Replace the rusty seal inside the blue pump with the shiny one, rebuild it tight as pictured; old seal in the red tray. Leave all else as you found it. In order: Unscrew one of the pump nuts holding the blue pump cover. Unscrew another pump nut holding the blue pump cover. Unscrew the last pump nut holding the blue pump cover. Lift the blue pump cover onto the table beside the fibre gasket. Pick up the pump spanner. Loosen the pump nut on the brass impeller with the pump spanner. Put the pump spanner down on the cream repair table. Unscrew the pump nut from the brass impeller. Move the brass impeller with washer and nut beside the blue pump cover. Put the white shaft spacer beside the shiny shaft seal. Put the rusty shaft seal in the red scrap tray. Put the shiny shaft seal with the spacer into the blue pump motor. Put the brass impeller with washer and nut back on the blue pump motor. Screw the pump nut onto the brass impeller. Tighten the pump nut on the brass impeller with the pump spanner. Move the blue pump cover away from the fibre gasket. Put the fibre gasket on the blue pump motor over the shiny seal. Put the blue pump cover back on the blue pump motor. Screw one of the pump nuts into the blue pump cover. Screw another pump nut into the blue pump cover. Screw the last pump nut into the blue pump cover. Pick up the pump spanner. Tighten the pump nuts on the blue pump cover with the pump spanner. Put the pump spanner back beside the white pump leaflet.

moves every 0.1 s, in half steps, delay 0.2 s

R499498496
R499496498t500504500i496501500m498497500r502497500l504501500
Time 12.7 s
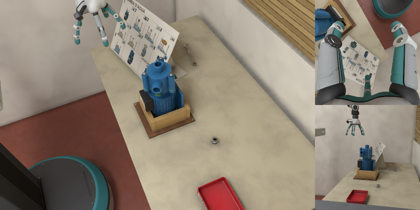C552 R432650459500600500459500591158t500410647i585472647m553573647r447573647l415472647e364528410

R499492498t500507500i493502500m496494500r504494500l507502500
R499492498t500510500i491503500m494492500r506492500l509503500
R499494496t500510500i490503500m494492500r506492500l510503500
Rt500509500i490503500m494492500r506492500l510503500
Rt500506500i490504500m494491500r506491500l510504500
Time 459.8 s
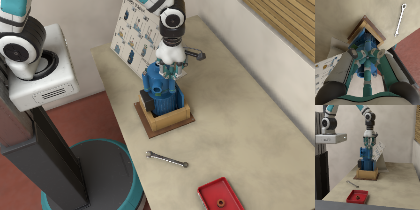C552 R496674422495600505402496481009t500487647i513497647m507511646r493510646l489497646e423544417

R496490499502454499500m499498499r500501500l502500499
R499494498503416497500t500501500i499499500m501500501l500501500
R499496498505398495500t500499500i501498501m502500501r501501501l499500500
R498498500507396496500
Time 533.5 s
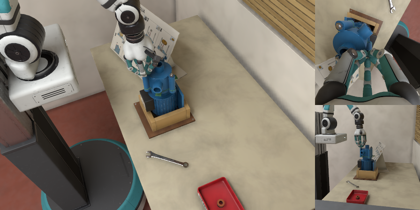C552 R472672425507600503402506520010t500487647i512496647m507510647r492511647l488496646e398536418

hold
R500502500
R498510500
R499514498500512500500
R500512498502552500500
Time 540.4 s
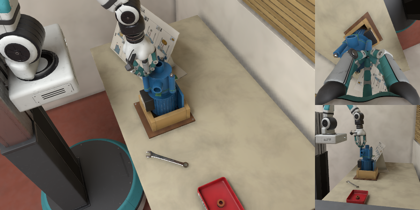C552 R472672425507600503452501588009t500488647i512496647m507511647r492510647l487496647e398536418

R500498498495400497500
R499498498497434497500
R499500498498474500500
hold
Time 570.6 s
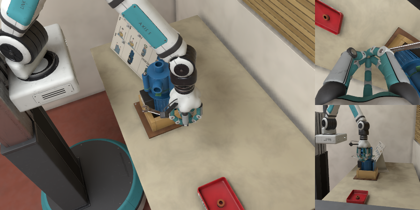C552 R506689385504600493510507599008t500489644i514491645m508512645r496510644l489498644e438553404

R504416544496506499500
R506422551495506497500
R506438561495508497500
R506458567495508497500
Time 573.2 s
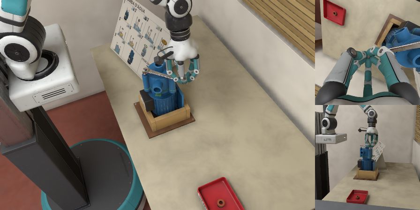C552 R507669409508597477519521596008t500489644i513491645m508512645r496510644l489498644e423544419

hold
R499498498
hold
hold
hold
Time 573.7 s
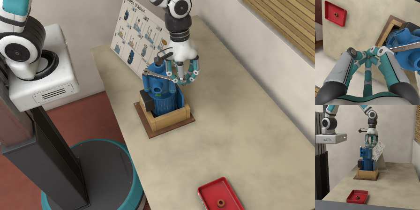C552 R507670409508597475519523595008t500489644i513491645m508512645r496510644l489498644e424544419

R498500500
hold
R498502501
R498502501
R498502500
R498502500
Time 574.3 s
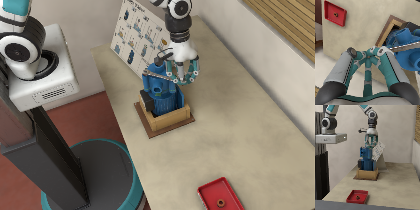C552 R507671409508597475519523595008t500489644i513491645m508512645r496510644l489498644e424544419

R499500498
hold
R497498495
R497498495
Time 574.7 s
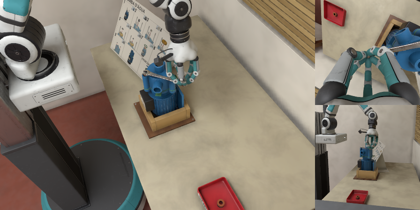C552 R507671410508597475519523595008t500489644i513491645m508512645r496510644l489498644e425544419

R497498495
R497498495
R498500493502500500500
R499500494504500501500
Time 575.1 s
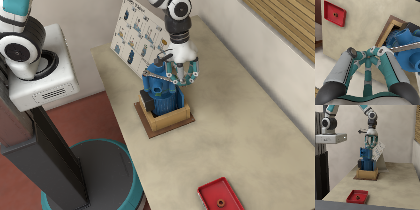C552 R506671409508597475519523595008t500489644i513492645m508512645r496510644l489498644e425544419

R499502498506500499500
R498502500509498498500
R498504500509500498500
R499504498509500498500
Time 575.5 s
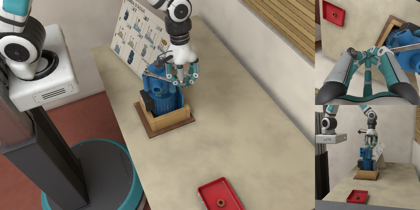C552 R506672408507597478519521596008t500489644i513492645m507513645r495510644l489498644e425544418

R498504500509500498500
R498502501506500499500
R498502500
hold
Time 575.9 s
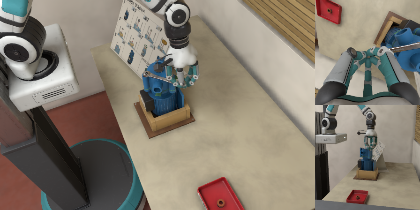C552 R507673409509598484519514597008t500489644i513492645m508512645r496510644l489498644e424544417

hold
R498498500
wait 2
R497498497500502498500
R496500493502504499500
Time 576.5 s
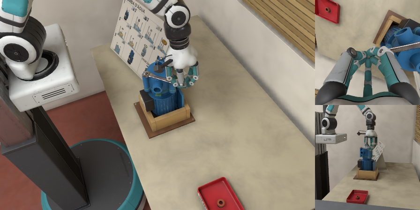C552 R507674409509598485519513597008t500489644i513492645m508512645r496510644l489498644e425544417

R492500490502506499500
R493500488500508498500
R493498488500508500500
R495498488500508500500
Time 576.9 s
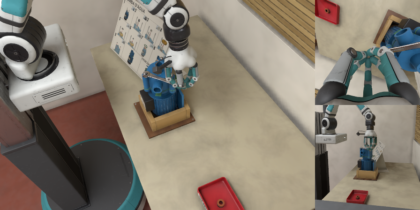C552 R506674408510599486522512597008t500489644i513492645m508512645r496510644l489498644e424544416

R495498488500508500500
R493498488500508500500
R493498488498508500500
R491498487498510500500
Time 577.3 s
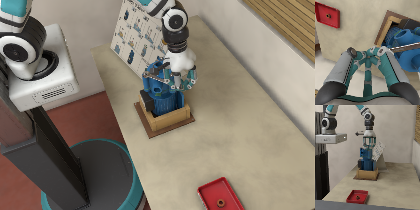C552 R505674406509599485528512595008t500489644i513492645m508512645r496510644l489498644e424544416

R491498487500510500500
R491498487500508500500
R493498488500508500500
R492498490500508500500
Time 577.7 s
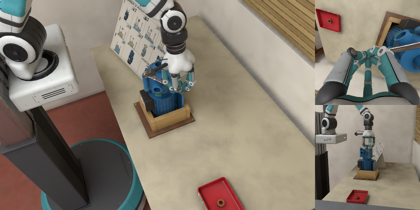C552 R503674404508598484534512593008t500489644i513491645m508512645r496510644l489498644e423544415

R492500490500508500500
R491498487500508502500
R491498487500510502500
R490498489500510500500
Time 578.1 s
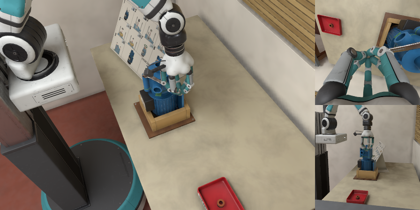C552 R502674402507598484540512591008t500489644i513492645m508512645r496510644l489498644e423543415

R490498489498508500500
R490498489498508500500
R490498489500508500500
R490498489500508500500
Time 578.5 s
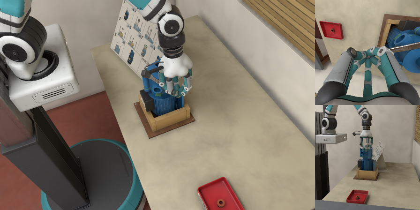C552 R500674400506598483546512588008t500489644i513492645m508512645r496510644l489498644e422543414

R490498489500508500500
R490498489500508500500
R490500489500510502500
R488500489500510502500
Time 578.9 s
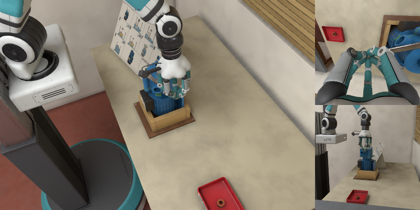C552 R499674398505598483551512585008t500489644i513492645m508512645r496510644l489498644e421543414

R488498489500508500500
R488498489500508500500
R490498489500508500500
R490498491500508502500
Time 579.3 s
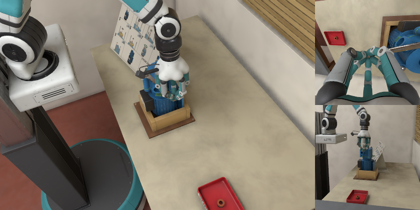C552 R497674396504598483557511581008t500489644i513492645m508512645r496510644l489498644e420542413

R490498491500508502500
R488500489500508500500
R486500488500508500500
R488498491500510502500
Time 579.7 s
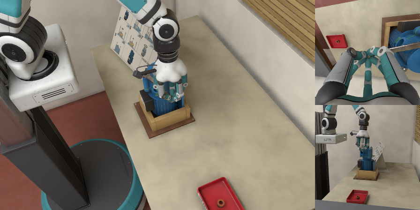C552 R495674395503599483562512578008t500489644i513491645m508512645r496510644l489498644e420542413

R488498491500510502500
R488498491498508500500
R486498490498508500500
R488498491500508502500
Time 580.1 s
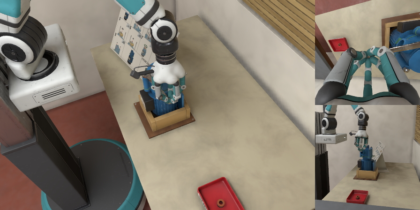C552 R493674393502599483567512573008t500489644i513491645m508512645r496510644l489498644e419542412

R488500491500508502500
R488500491500508500500
R486498490500508500500
R486498490500510502500
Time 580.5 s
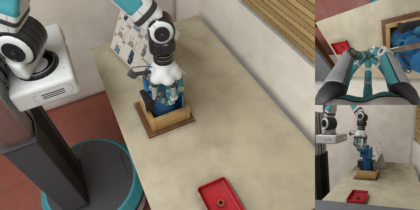C552 R491674392501598483571512569008t500489644i513492645m508512645r496510644l489498644e418541412

R486500490500510502500
R485500492500508502500
R485498492500508500500
R485498492500508500500
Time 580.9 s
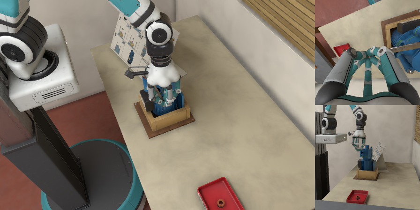C552 R489674391500598483576511564008t500489644i513492645m508512645r496510644l489498644e417541412

R485498492500508502500
R485500492500508502500
R485500492500508502500
R485500492500510502500
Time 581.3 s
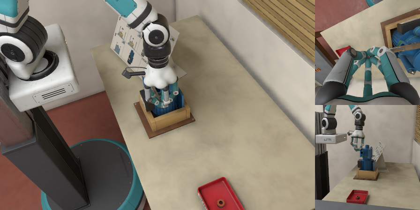C552 R486674390499599483580511559008t500489644i513492645m508512645r496510644l489498644e416541412

R485498492500510502500
R485498492500508500500
R485500492500508500500
R483500492500508502500
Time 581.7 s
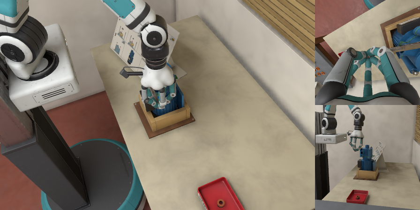C552 R484674389497598483584512554008t500489644i513491645m508512645r496510644l489498644e415540411

R483500494500508502500
R483498494500508502500
R483498494500508502500
R485500494500510502500
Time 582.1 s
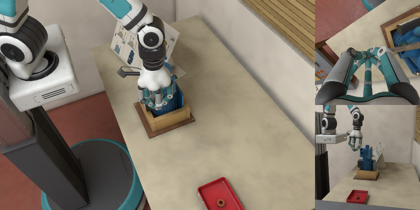C552 R482674388497599483587511549008t500489644i513492645m508512645r496510644l489498644e413540411

R485500494500510502500
R483500494500508502500
R483500494500508500500
R483500494500508500500
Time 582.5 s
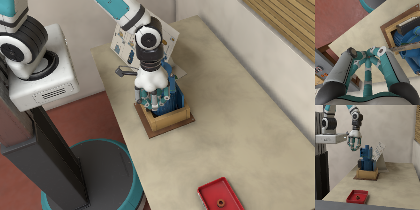C552 R480674388495598483590511542008t500489644i513491645m508512645r496510644l489498644e412539411

R483498496500508502500
R483498496500508502500
R483500496500508502500
R483500496500508502500
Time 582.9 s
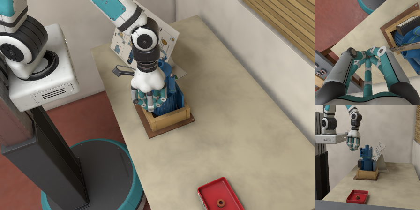C552 R477674387495599484592511537008t500489644i513492645m508512645r496510644l489498644e411539411

R483500496500510502500
R483500496501510502500
R483500496501508502500
R480500497500508502500
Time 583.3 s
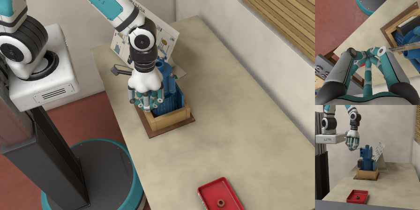C552 R475674387494599484595511531008t500489644i513492645m508512645r496510644l489498644e410539411

R480500497500508502500
R482500498500508502500
R486500497500506502500
hold
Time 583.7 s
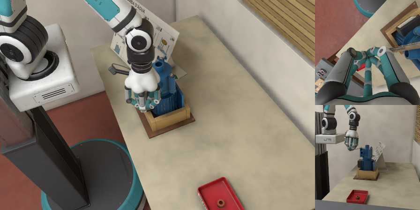C552 R472674387493599485596511525008t500489644i513492645m508512645r496510644l489498644e408538411

hold
hold
hold
R501500496500494502500
R508500494500488502500
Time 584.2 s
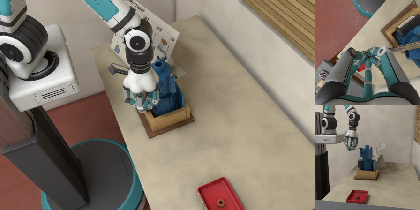C552 R471674387493599485597511522008t500489644i513492645m508512645r496510644l489498644e408538411

R511498490500488502500
R510498484
R509494480500496500500
R504490483
